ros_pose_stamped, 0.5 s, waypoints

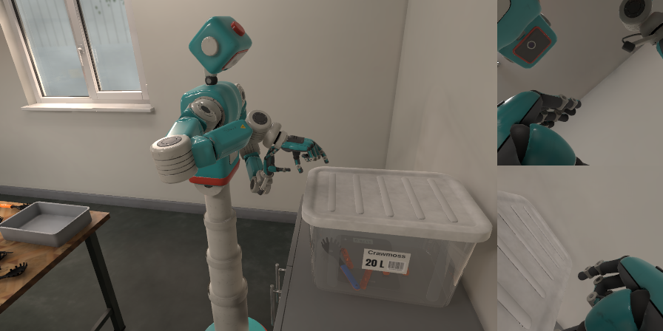R 339 -206 367, 42 1 -91, 91 3 42, 37, tips 10 -1 82, 10 63 83, 4 29 49, -6 26 44, -14 26 39. L 237 -21 296, 87 -31 39, 42 2 -91, 63, tips 10 7 81, 13 -69 82, 3 -69 83, -8 -70 80, -18 -68 68. Camera 378 -898 681, -25 88 -41, 97 25 -5
right_pose: {position: {x: 0.3386, y: -0.2059, z: 0.3670}, orientation: {x: 0.680, y: 0.701, z: 0.154, w: 0.151}}
right_gripper: {position: 0.0373}
right_thumb: {thumb_x: 0.0097, thumb_y: -0.0014, thumb_z: 0.0822}
right_index: {index_x: 0.0101, index_y: 0.0627, index_z: 0.0827}
right_middle: {middle_x: 0.0040, middle_y: 0.0290, middle_z: 0.0489}
right_ring: {ring_x: -0.0063, ring_y: 0.0263, ring_z: 0.0437}
right_little: {little_x: -0.0140, little_y: 0.0261, little_z: 0.0392}
left_pose: {position: {x: 0.2369, y: -0.0211, z: 0.2963}, orientation: {x: -0.281, y: 0.475, z: -0.641, w: 0.534}}
left_gripper: {position: 0.0634}
left_thumb: {thumb_x: 0.0096, thumb_y: 0.0074, thumb_z: 0.0811}
left_index: {index_x: 0.0134, index_y: -0.0690, index_z: 0.0822}
left_middle: {middle_x: 0.0026, middle_y: -0.0694, middle_z: 0.0826}
left_ring: {ring_x: -0.0083, ring_y: -0.0701, ring_z: 0.0804}
left_little: {little_x: -0.0183, little_y: -0.0684, little_z: 0.0678}

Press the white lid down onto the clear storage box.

finished: true
